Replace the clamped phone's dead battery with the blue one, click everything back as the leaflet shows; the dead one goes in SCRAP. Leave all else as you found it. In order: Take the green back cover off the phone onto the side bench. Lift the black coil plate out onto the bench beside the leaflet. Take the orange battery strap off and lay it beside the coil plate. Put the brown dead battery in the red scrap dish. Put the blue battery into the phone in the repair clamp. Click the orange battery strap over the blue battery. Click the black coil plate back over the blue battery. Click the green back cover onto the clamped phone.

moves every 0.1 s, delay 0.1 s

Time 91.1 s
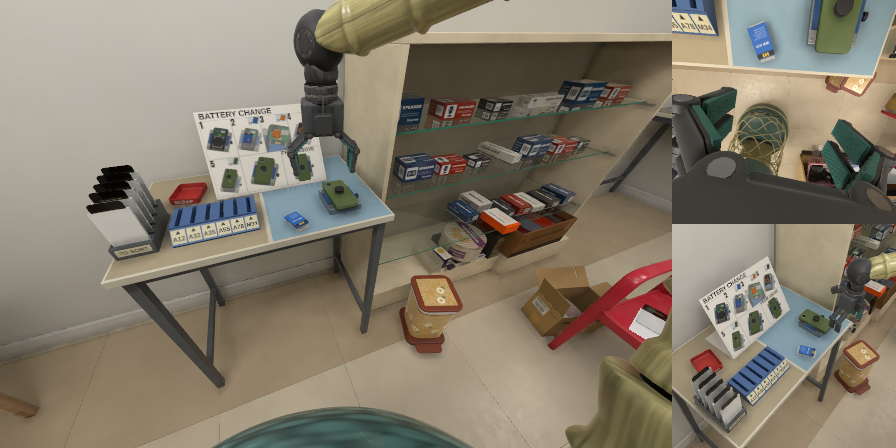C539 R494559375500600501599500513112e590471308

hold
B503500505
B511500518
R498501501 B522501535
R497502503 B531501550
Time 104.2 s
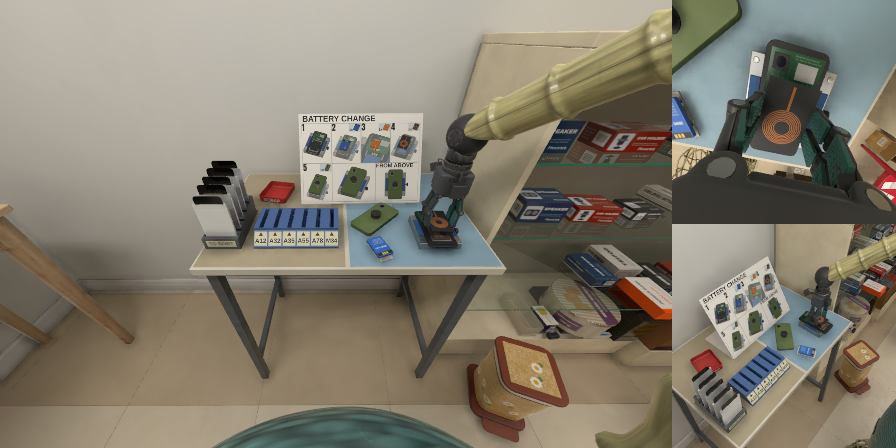C539 R574598385500600500599500489058e613473295

R503499545501532500500e468500530
R505499547501533500500e468503532
R508500545501534500500e470505530
R512500540501534500500e474506526
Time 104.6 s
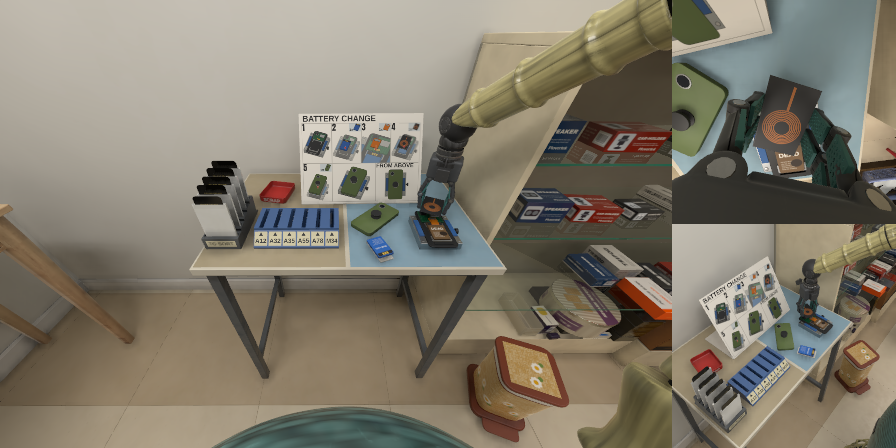C539 R576598404500600500583500445058e600475308

R518500532501533499500e478506520
R526501521501533499500e484504513
R529508512501534500500e487503511
R526516507501534500500e487504512
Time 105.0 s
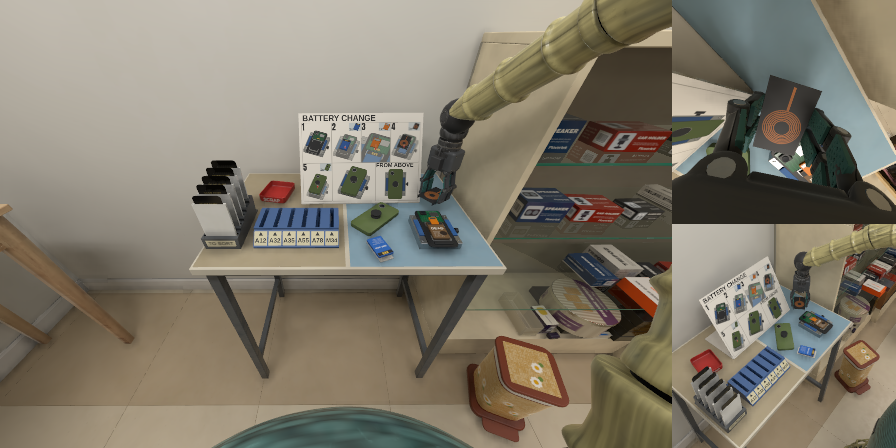C539 R584598416500600500546500411058e593477315

R518523504500531499500e485506515
R509522503500525499500
R503518501501518499500
R501513499
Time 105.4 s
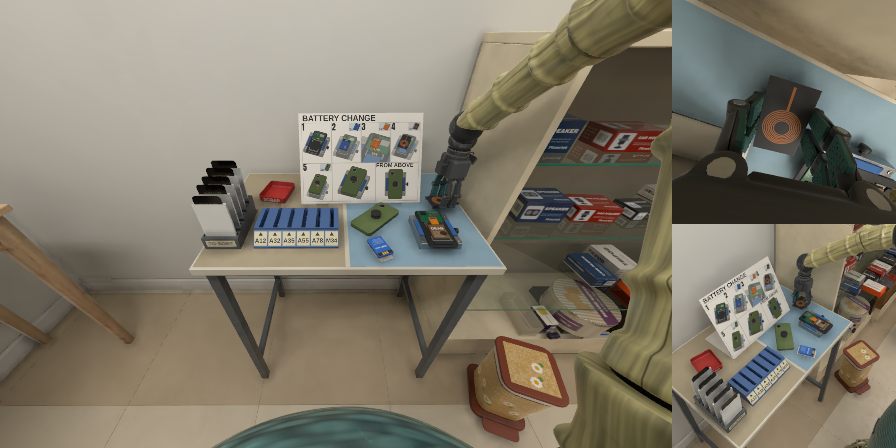C539 R591608418500600500505500400058e587479321

R500507499500502500500
R500503499
hold
hold
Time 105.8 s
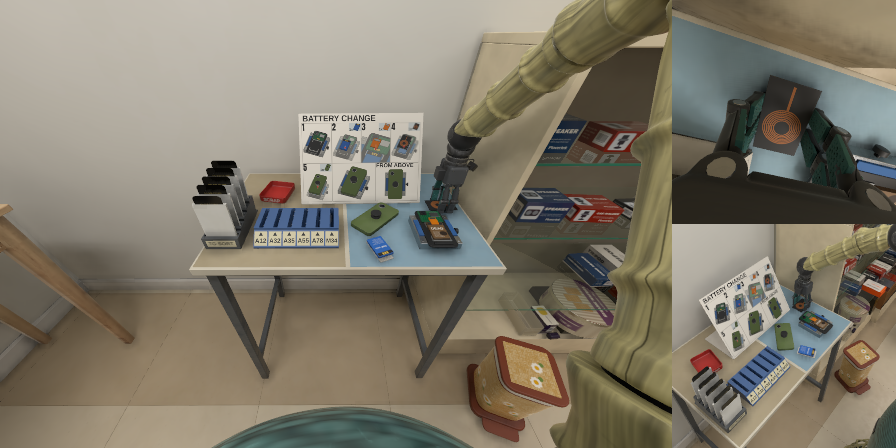C539 R591610418500600500500500400058e586480322

R500501500500500500510
R500501500
hold
hold
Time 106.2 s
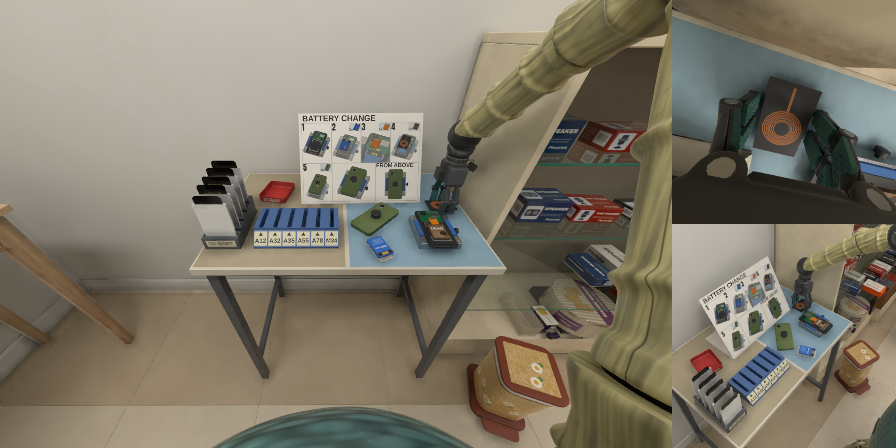C539 R591611418500600500500500400069e586480322

R499496499
R499491500
R499486499500496500500
R499483498500488500500
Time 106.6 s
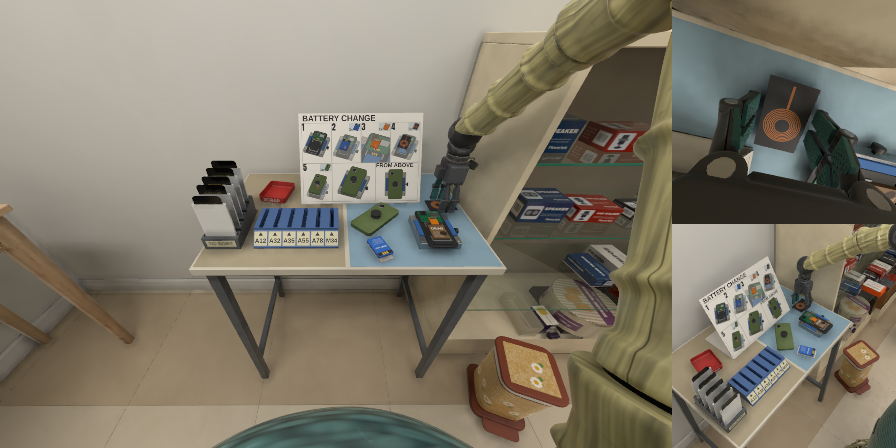C539 R591608418500600500503500400069e586479320

R497481495500479501500
R493479489500472501500e524493480
R489481482500468501500e526493477
R485485475499466501500e525493476
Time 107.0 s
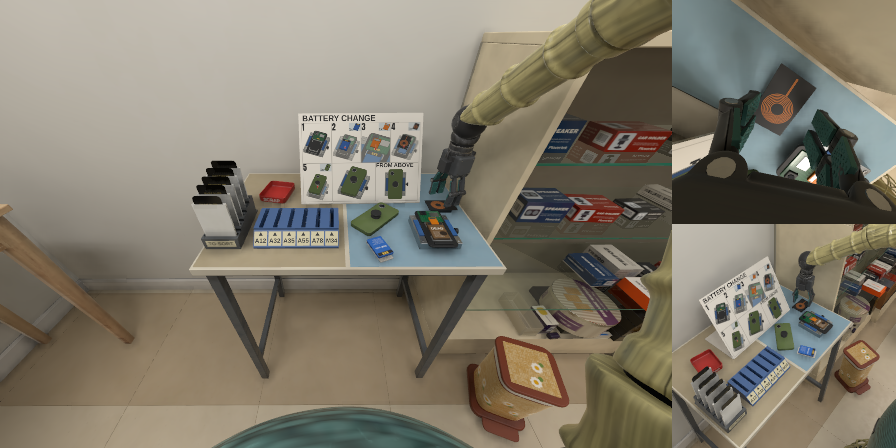C539 R588599413499600500540501408069e595476312

R482490472499466501500e523494477
R482495470499467501500e523496479
R482499469498467501500e522499481
R482500470498467501500e522501484
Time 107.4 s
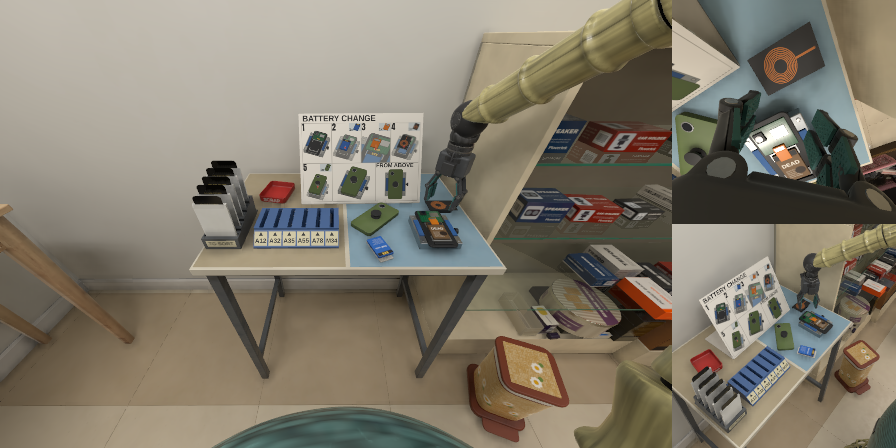C539 R581597400499600498580500440069e605474303

R483500472499466500500e522503486
R485501475499466500500
R488503480498469501500
R491505486498475500500
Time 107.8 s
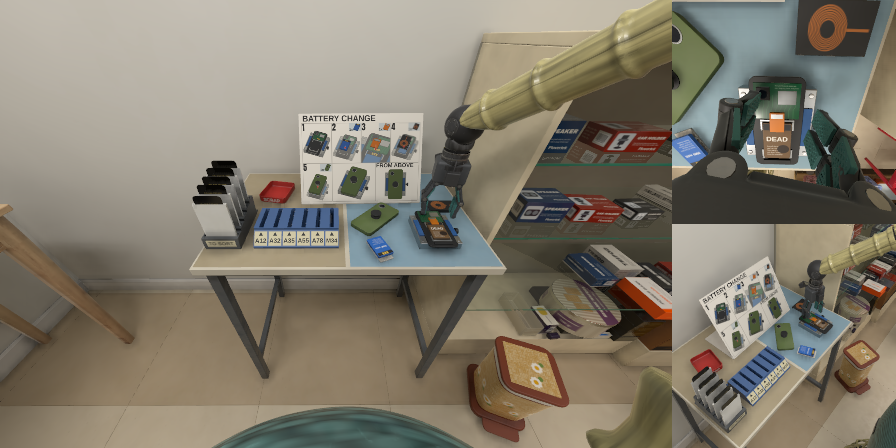C539 R575597390500600497599500485069e614475298

R494507491499483500500
R497509495499492500500
R499509499e505506505
R500506501e504504504
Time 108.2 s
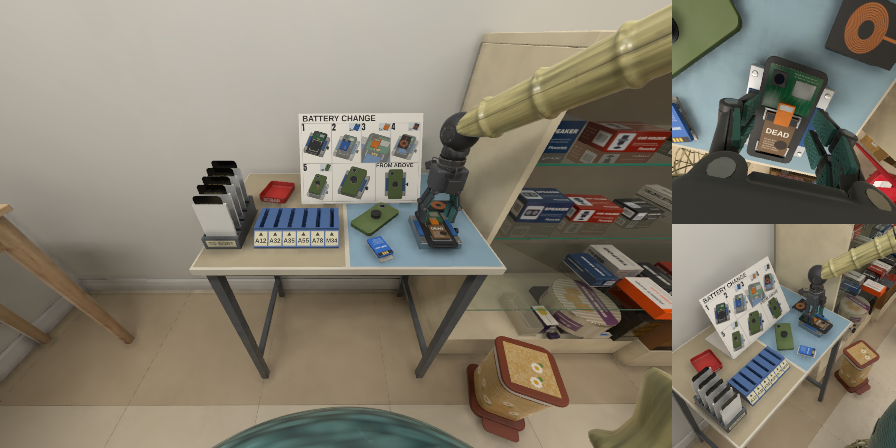C539 R573601387501600495600499501069e616477299

R500503500e502502501
hold
hold
hold
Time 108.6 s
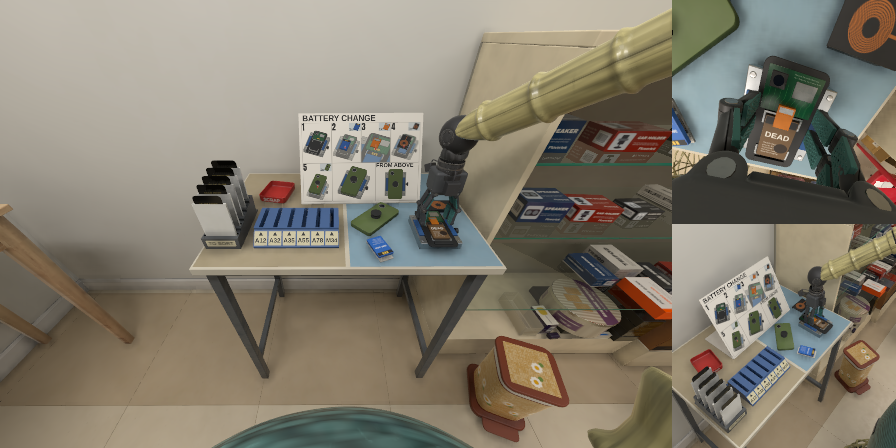C539 R573602387501600495600499501069e617478299

hold
R499500500500500500460
R499500500500500500460
R500500500500500500460
R500499500500500500462
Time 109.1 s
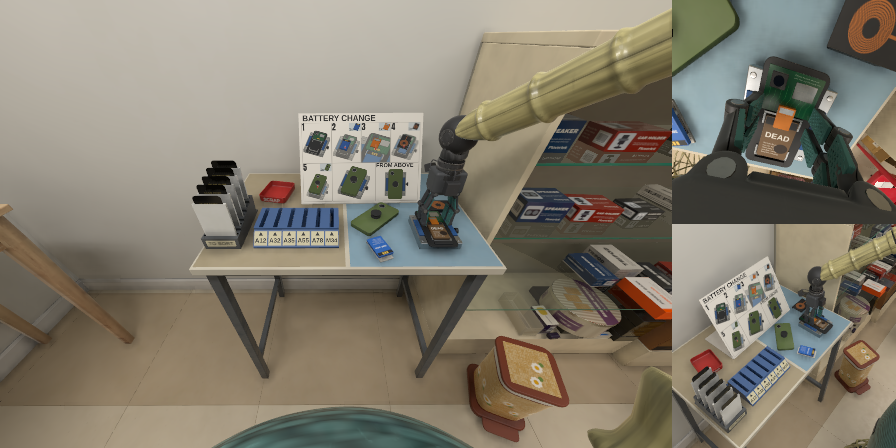C539 R573602387501600495600499501037e616478299

hold
hold
R500497500
R500492500
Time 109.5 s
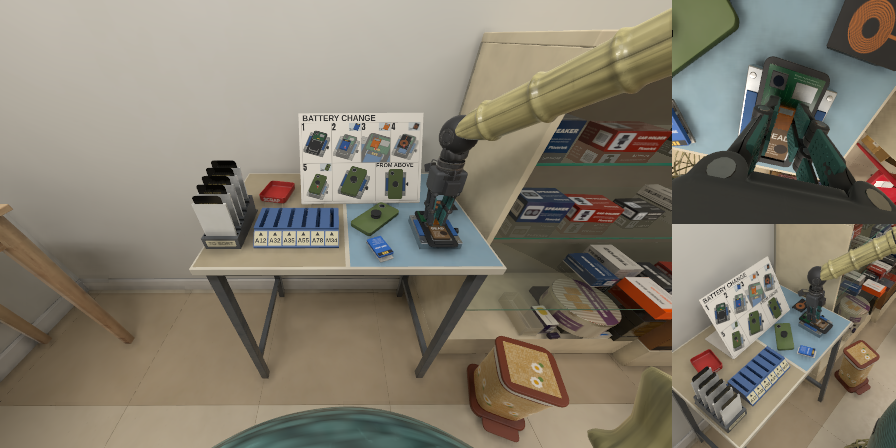C539 R573602387501600495600499500022e616478299

R500488505501500500500
R501490517502500500500
R501494530502500500500
R502497541502500500500
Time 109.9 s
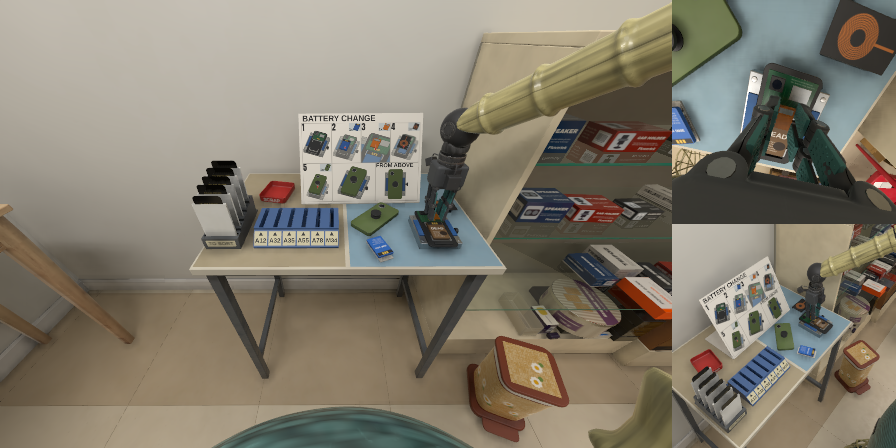C539 R574597392500600497600500501022e615478301

R499499542503500500500e493511525
R493501535505500500500e492509521
R488506525505500500500
R483516517505500500500
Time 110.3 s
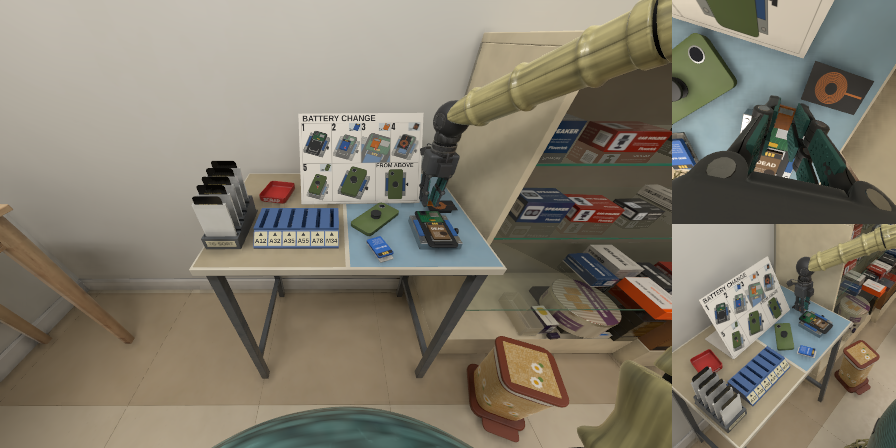C539 R572598408500600501600500501022e611482311

R484525511504500500500
R491527505503500500500
R497522501502500500500
R499515499
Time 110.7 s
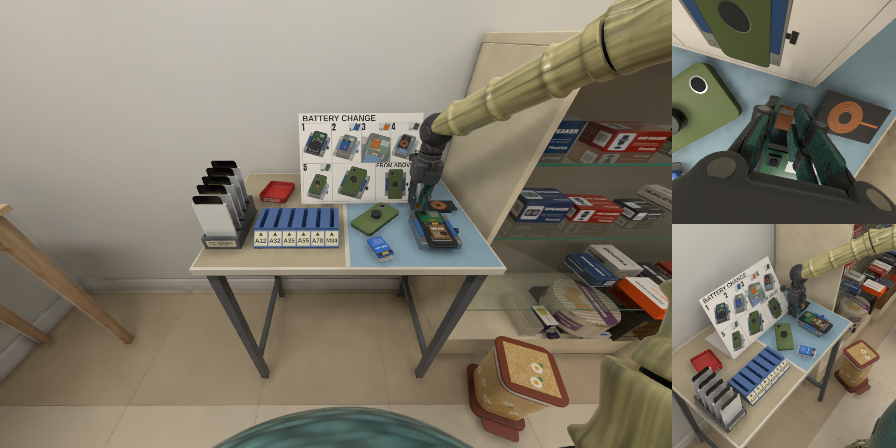C539 R567608413500600505600500501022e606485317

R499509499501500500500
Re503502501
hold
hold
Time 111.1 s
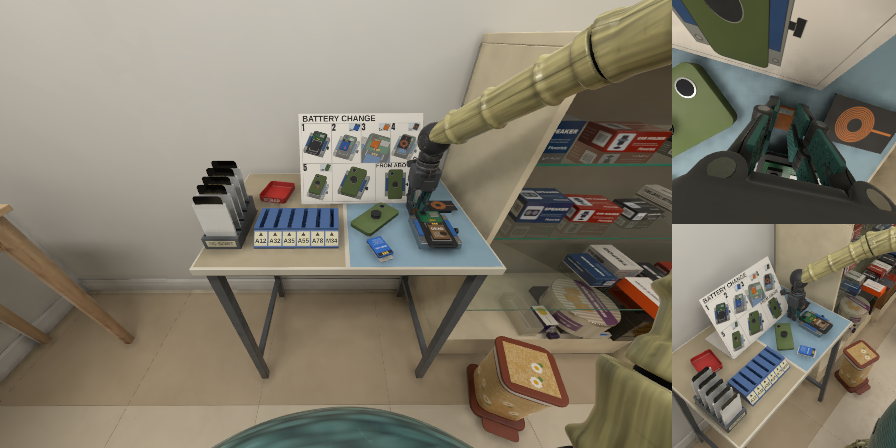C539 R567611413500600506600500501022e607486318

hold
R500502499500500500529
hold
hold
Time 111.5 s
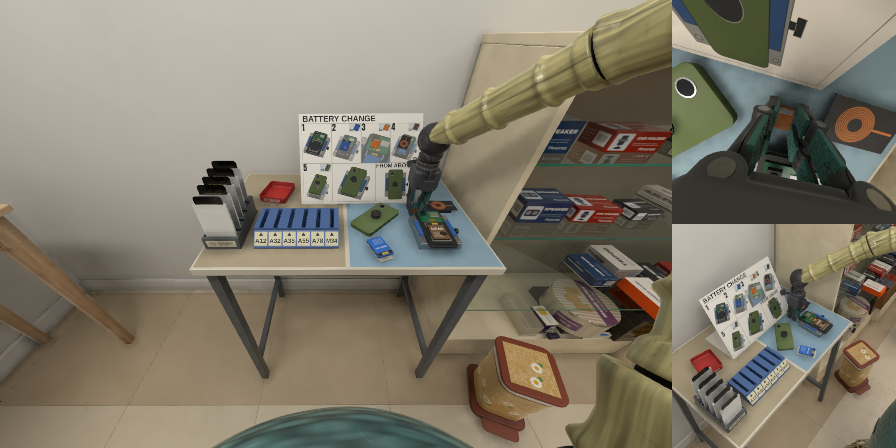C539 R567611413500600506600500501029e607486318

R499502500
hold
hold
R500499500
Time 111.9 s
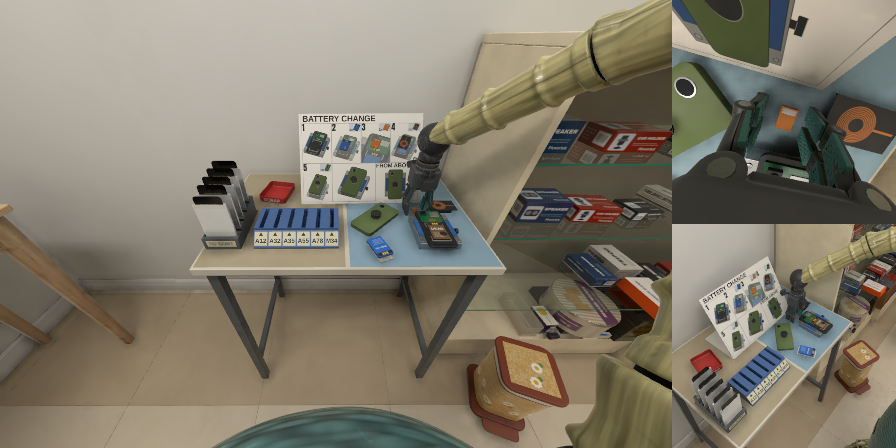C539 R567611413500600506600500501051e607486318

R500494500
R500485499
R502475497
R507472492
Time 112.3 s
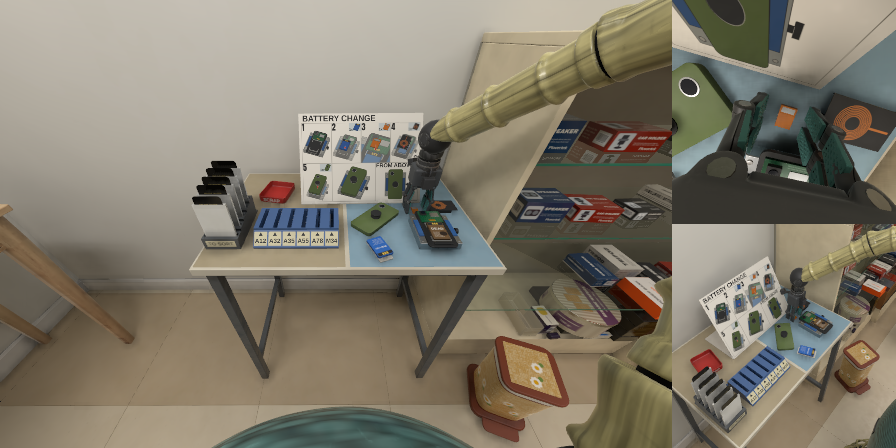C539 R567607412500600506600500501051e608483315

R515476485
R517485474500500500500e519491471
R512493464e518490468
R505498455e513487466
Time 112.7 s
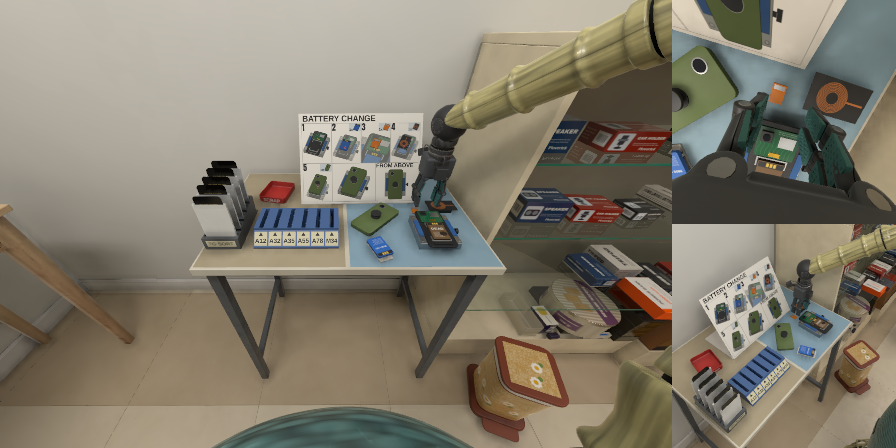C539 R573598404500600507600500501051e614479303

R499499450500500500500e509484464
R498501451e506485467
R498504461e503489475
R498507475e501495487
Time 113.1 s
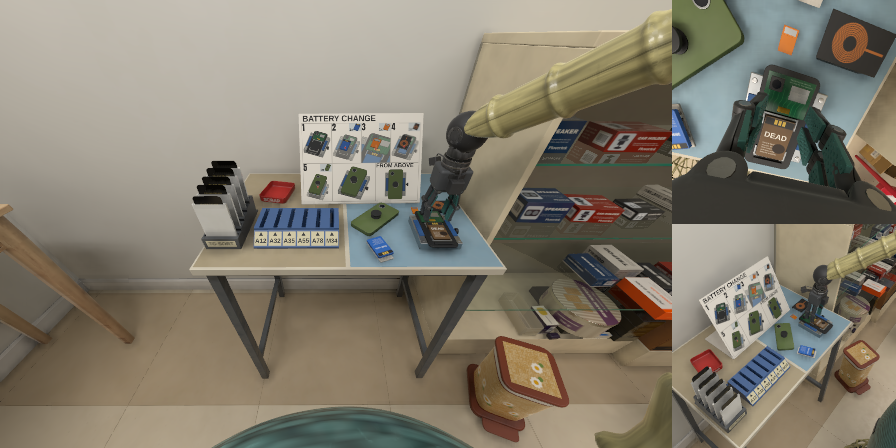C539 R574598384500600508600500501051e617473289

R499510489e500499498
R499510498e499501505
R499508500500500500500e499502505
R500504500e500501503
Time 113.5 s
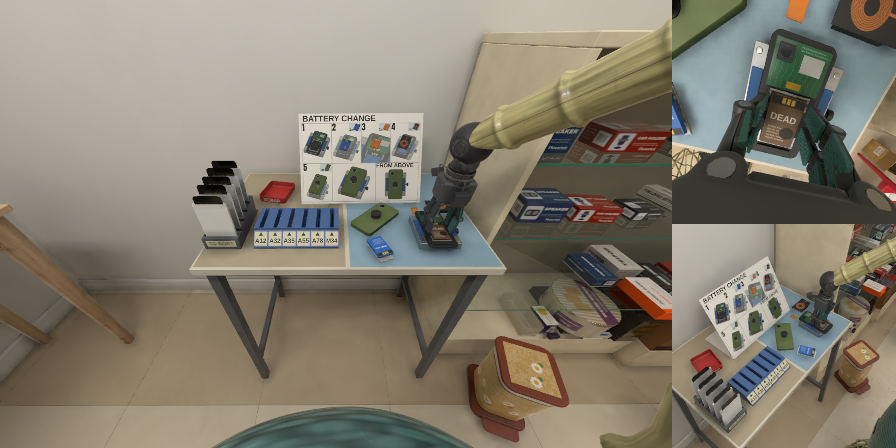C539 R573602379500600507600500501051e617473289

Re500500501
hold
R499500500
hold
R499500500500500499485
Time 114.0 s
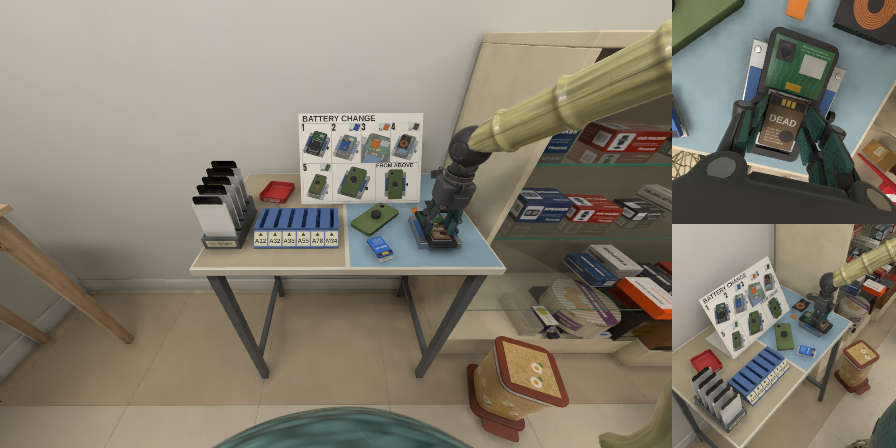C539 R574603379500600507600500501051e617473289

hold
R499499500500500500500
hold
R500497500
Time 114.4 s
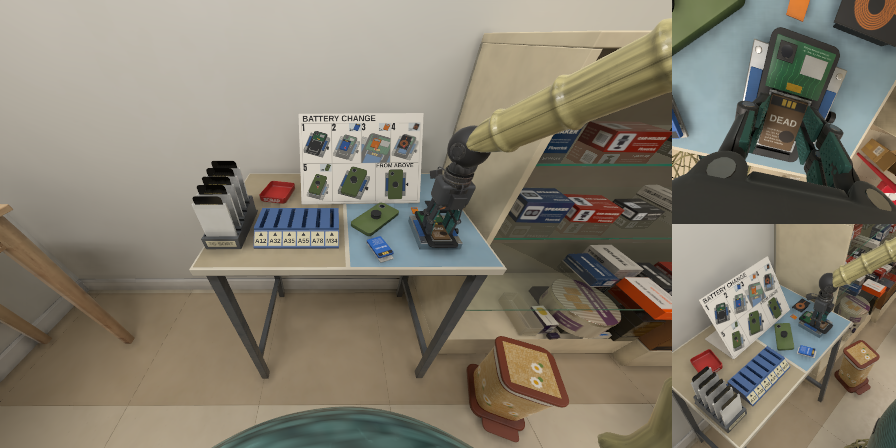C539 R573603379500600507600500501045e616473289

R500491500
R498483500
R494474501e501496488
R484471504500501500500e495494493
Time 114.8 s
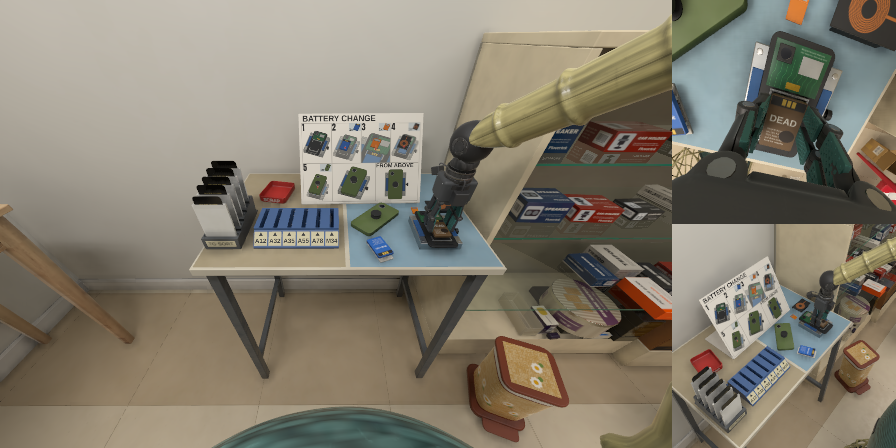C539 R573598379500600508600500501045e617471286

R470473509500502500500e483492503
R457481512e471491513
R449490514500501500500e465493521
R448496515500502500500e464495524
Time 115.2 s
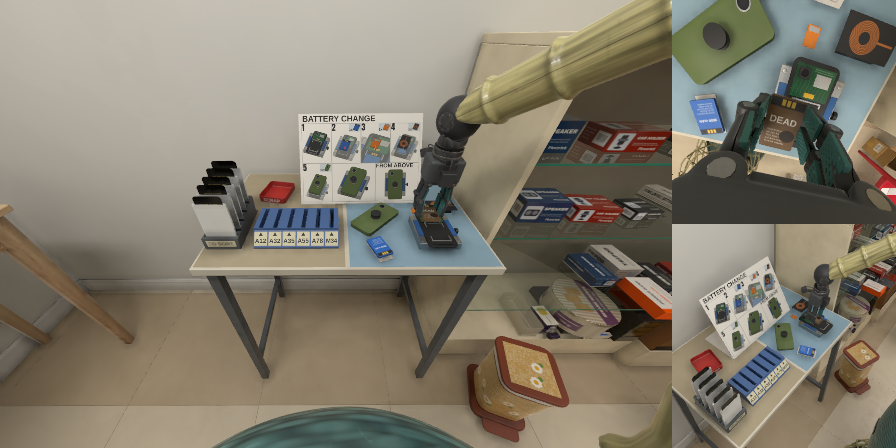C539 R559588383501600508600499499045e605467290

R448499515500502501500
R448500515500502501500
R447500514
R447500514501502501500e463501522
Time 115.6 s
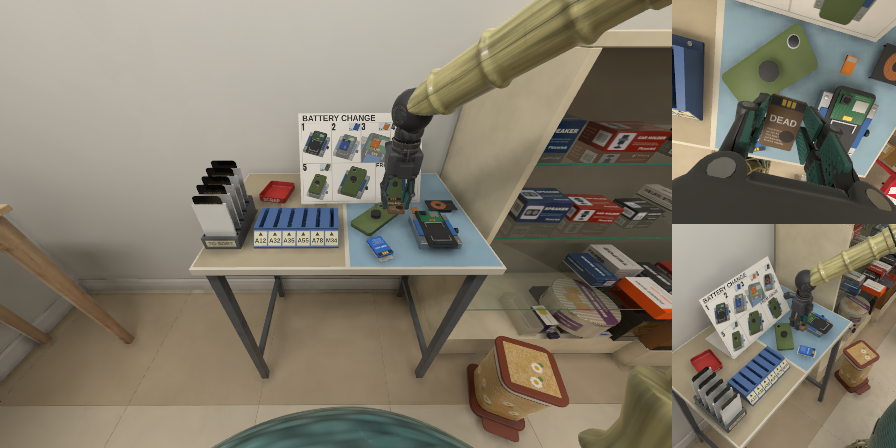C539 R536587390501600507600499496045e588466301

R447500515501502501500e464503521
R448500515e462504521
R448500515500502500500e461505520
R448499516e461507519
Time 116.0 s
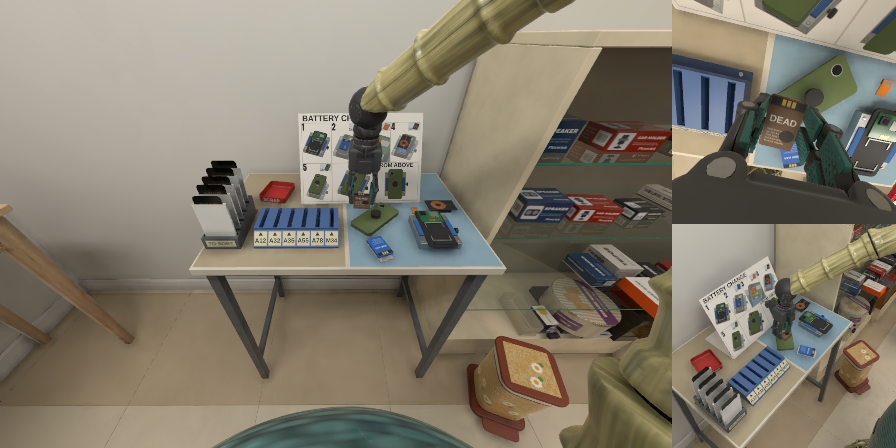C539 R514588396501600507600499493045e571468310

R448500517501502501500e462509519
R449500518e462510518
R450500519501502501500e462512518
R450500521e462515519
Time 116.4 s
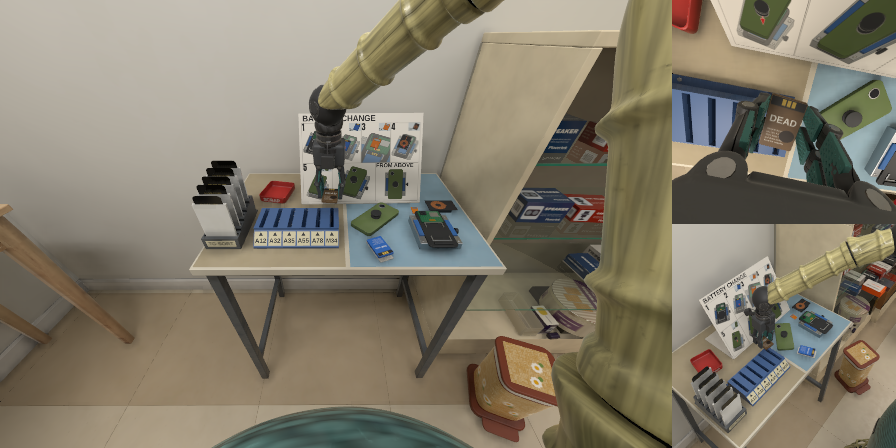C539 R491588403501600507600499490045e554472318

R451500524500502500500e462518520
R453499527e463521521
R455500530501502500500e464523521
R458500533
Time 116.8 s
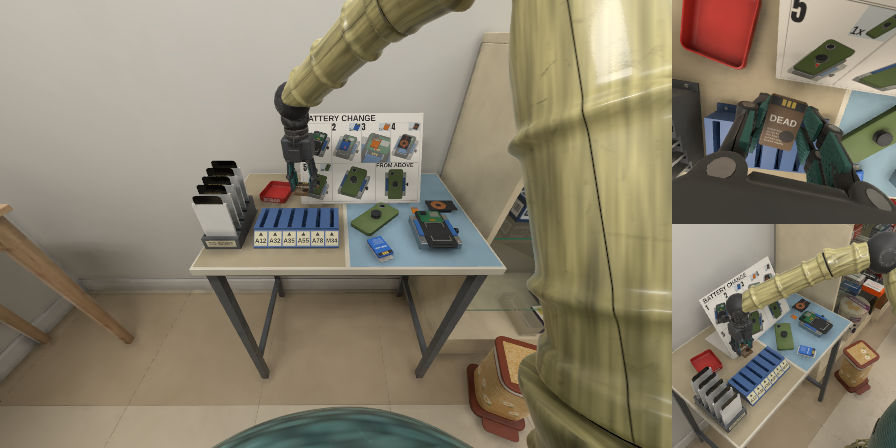C539 R471588414502600506599499488045e538481327

R460500537501502501500
R464501540
R468504542501502500500
R473510539
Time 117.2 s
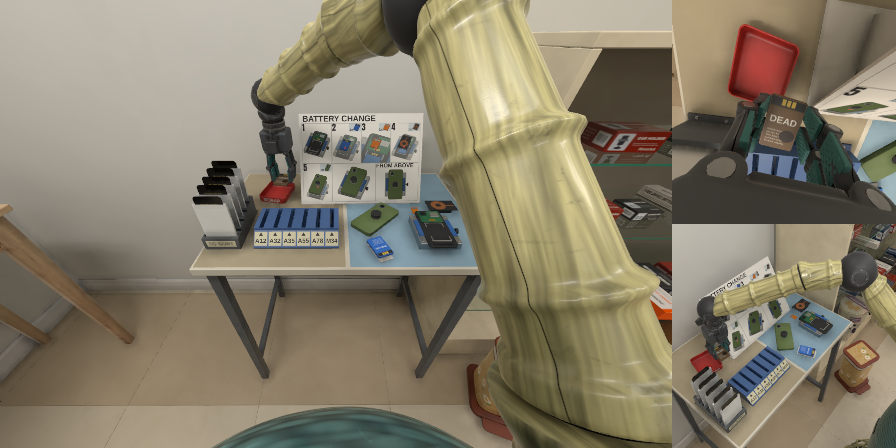C539 R454588430502600506599499485045e523497338

R479519531501501500500
R487522521502502501500
R494520511
R500512504501501500500
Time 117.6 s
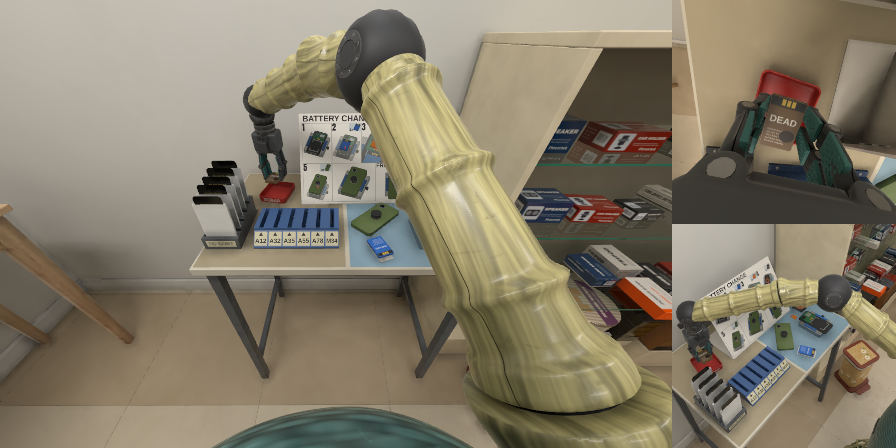C539 R446596442501600507598500482045e515509344

R501506501
hold
hold
hold
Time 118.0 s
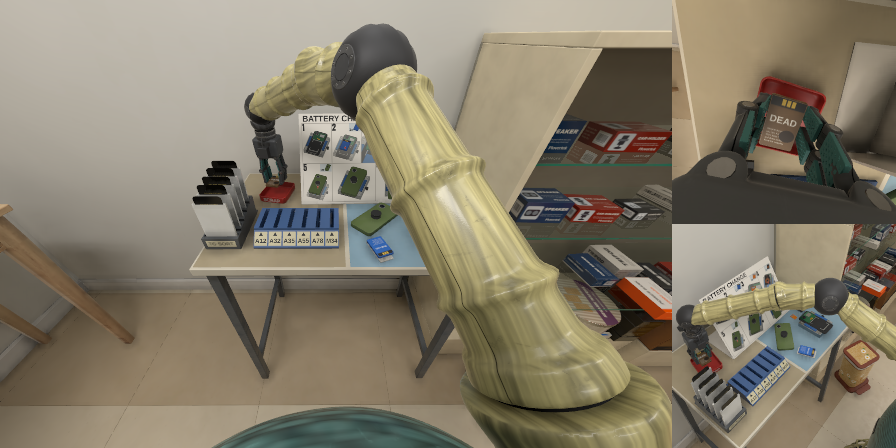C539 R446598442502600507598500482045e514510345

hold
hold
R501499499
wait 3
R502507498e505501502
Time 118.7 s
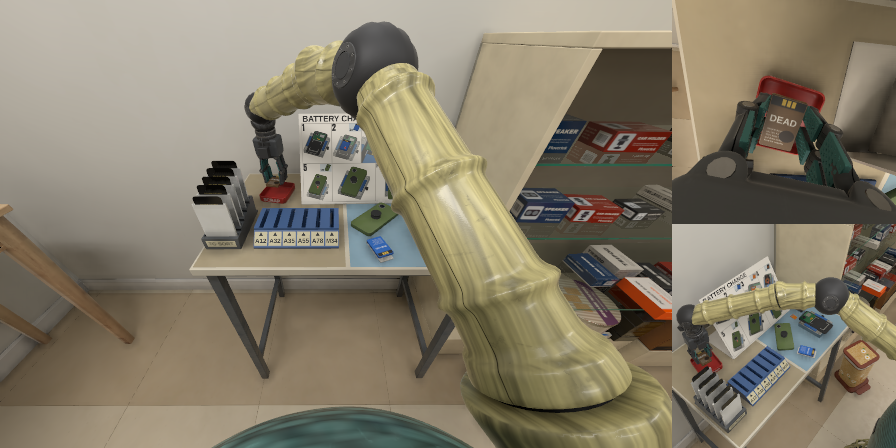C539 R446598442502600507598500482045e515510345

R504515495
R504522496
R502522499
R500519500
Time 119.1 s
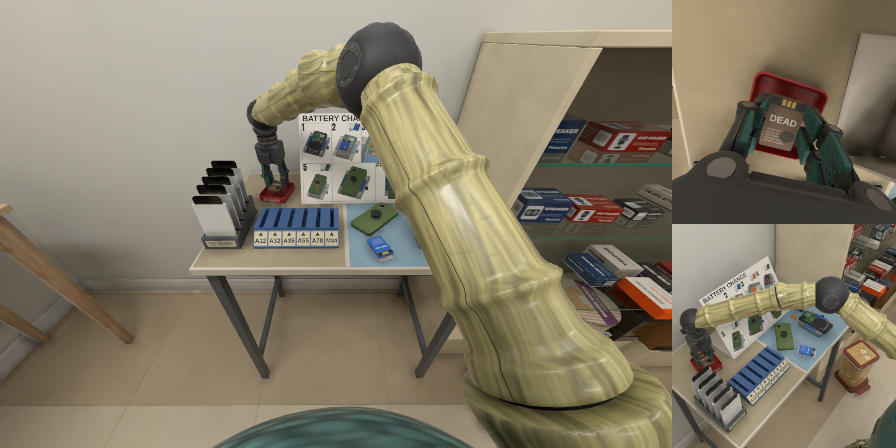C539 R447605441502600507598500482045e516511346

R500513500
hold
hold
R500500500
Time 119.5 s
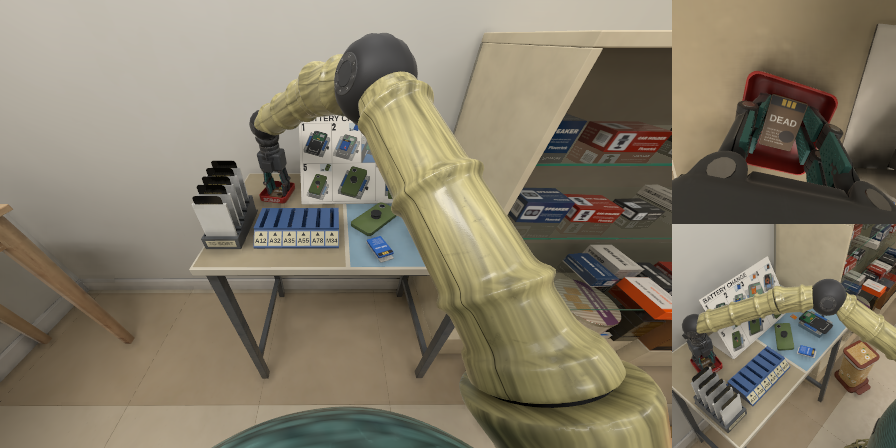C539 R447610441502600507598500482045e515512347

hold
hold
R500501499
R500502500
R500502500
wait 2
R500502500500500500510
R500502500500500500504
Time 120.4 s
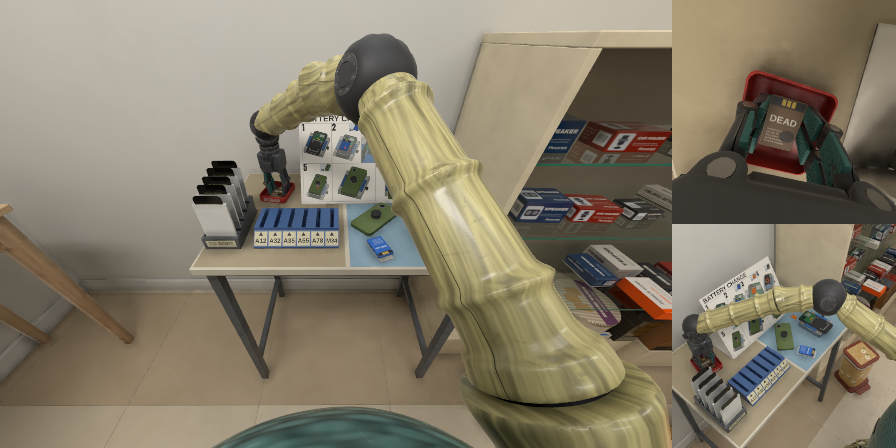C539 R447610441502600507598500482050e515513347

hold
hold
R500498500
R500494500
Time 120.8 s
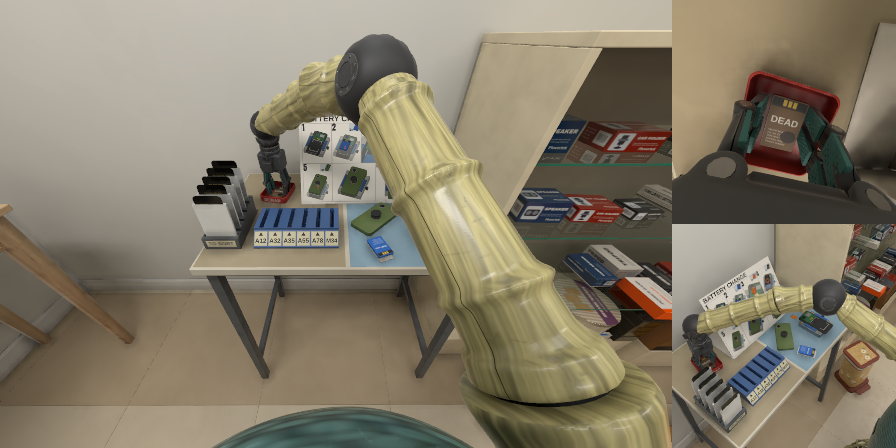C539 R447610441501600507598500482050e516513347

R500487500
R500480499
R502475496500507500500
R506471491500518500500
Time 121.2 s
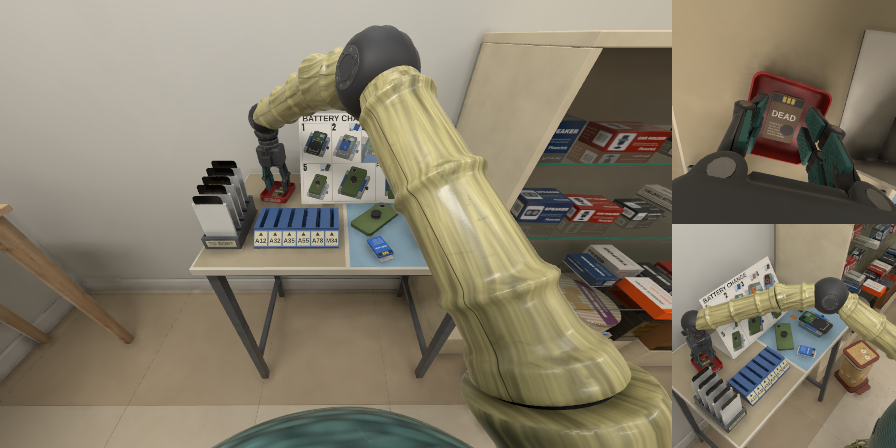C539 R448603440502600507598500478050e516509344

R513472481500530500500e502469479
R522481469500541500500e503461471
R529490460500547500500
R531495457500548500500
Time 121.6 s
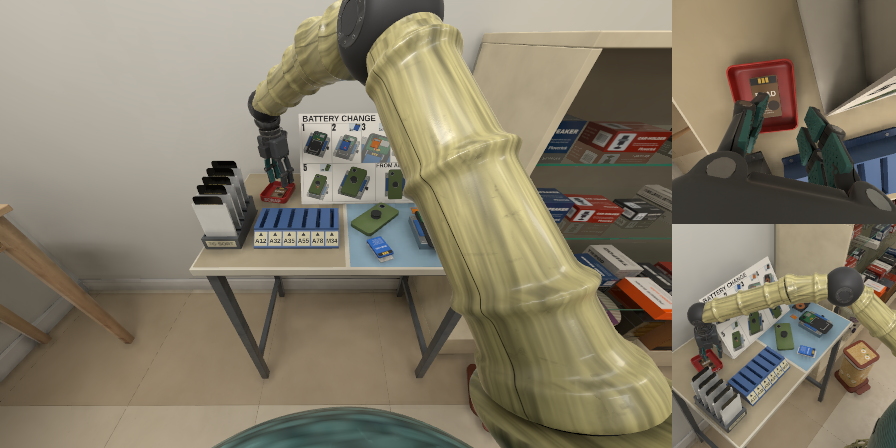C539 R456594428505600506571500429050e516493332

R531497456499548500500
R533499457499548500500
R535500459499548500500e502472467
R535500460499547500500e508475471
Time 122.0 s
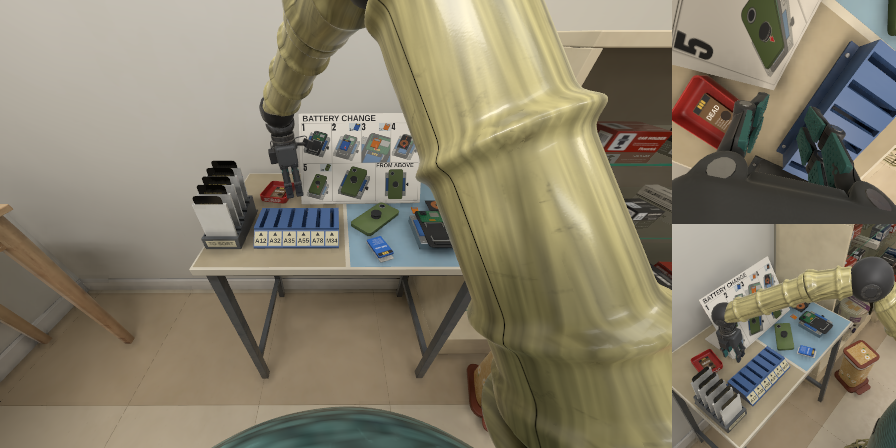C539 R470594410507600501507501400050e515478315

R536500462499546500500e502477469
R537500463499547500500e506479470
R538499463500548499500e506480471
R541500465499548500500e498483468
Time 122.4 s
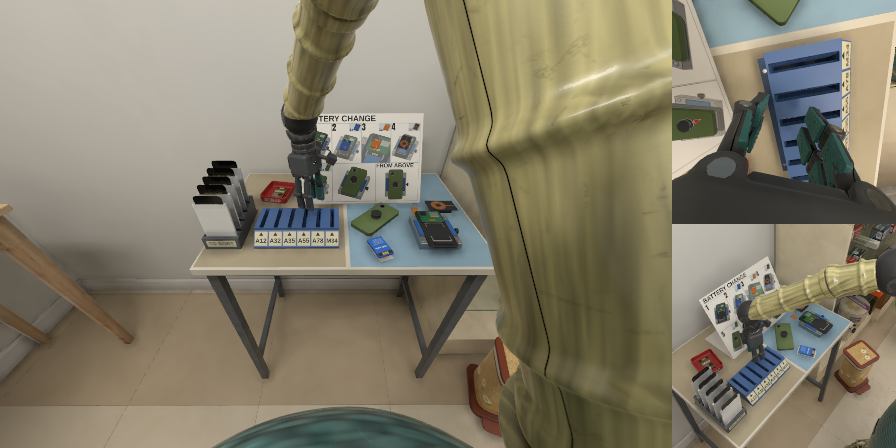C539 R487594394505600497440501420050e517469302

R542499467499544500500e493486468
R542499468499536500500e496488470
R544500470500525499500e502488474
R546500471500512499500e505488477
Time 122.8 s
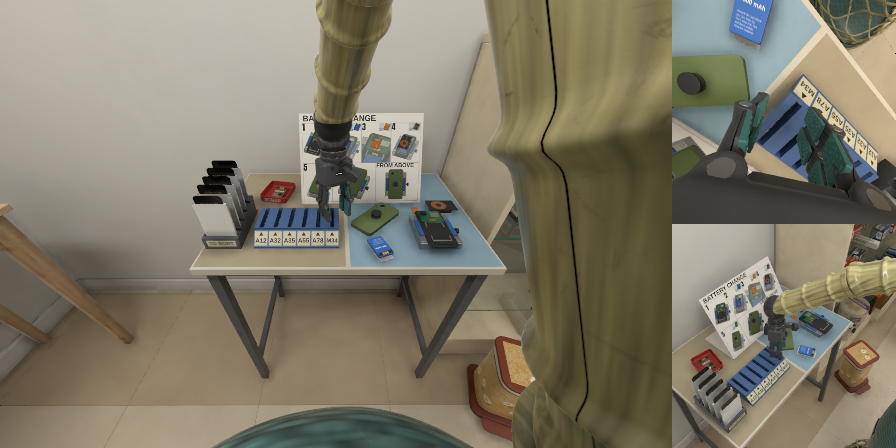C539 R505594380502600495407500462050e516462289

R546500472
R546500474
R543502476
R537506479
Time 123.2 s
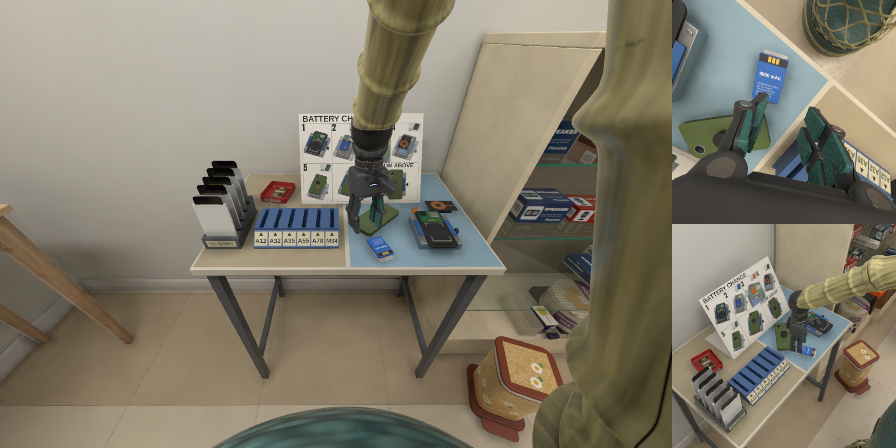C539 R525594369502600495406500465050e524457281

R526510485
R514513492
R506512497499500499500e504502508
Re503502505
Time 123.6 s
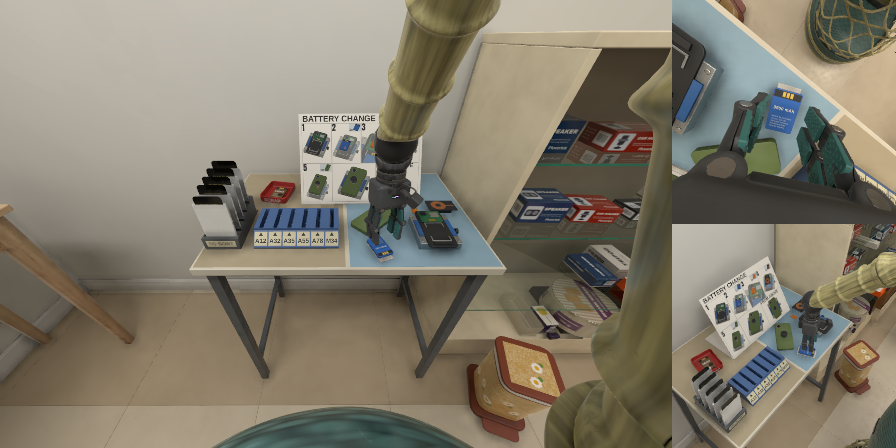C539 R532599364503600494406500465050e528457282

R500501500
hold
hold
hold
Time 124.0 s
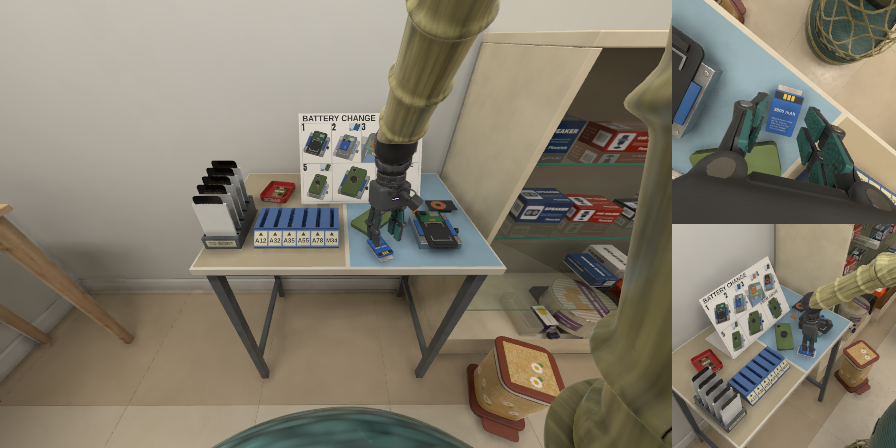C539 R532599364503600494406501465050e528457283

R499506499500499500508
R498512498500497500500
R498516499
R499516500
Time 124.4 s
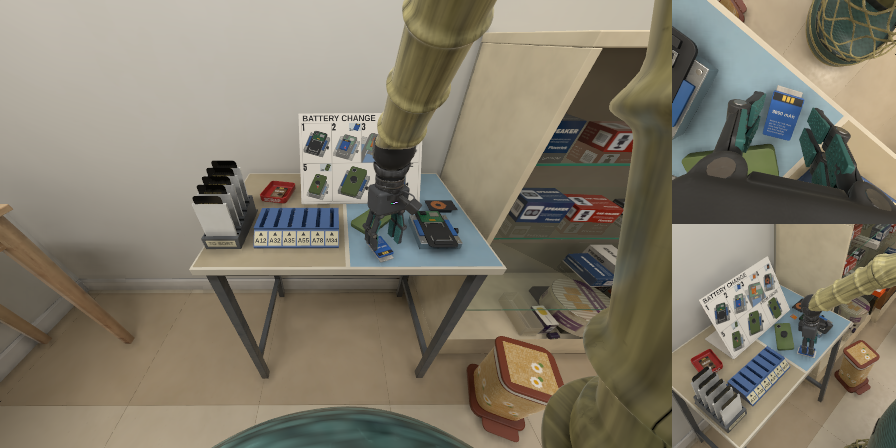C539 R532604364503600494407501463058e528458285

R500513499
R500509499
hold
R500501500
